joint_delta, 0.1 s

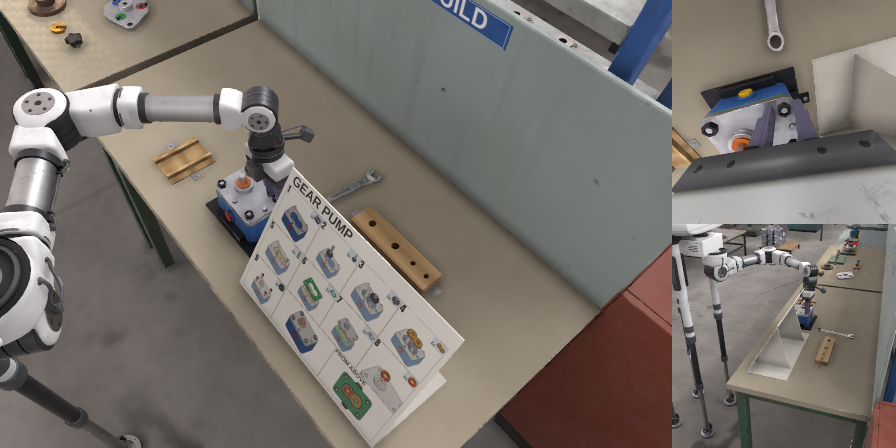R joints -64 93 90 102 81 85 -37, 733 88 102, 0 -13 -99, 0 -99 13, 26. Torso joints 667. Base. Camera 372 -506 998, 38 42 -82, 77 -63 3

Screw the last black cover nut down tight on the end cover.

R511529522509505489197500
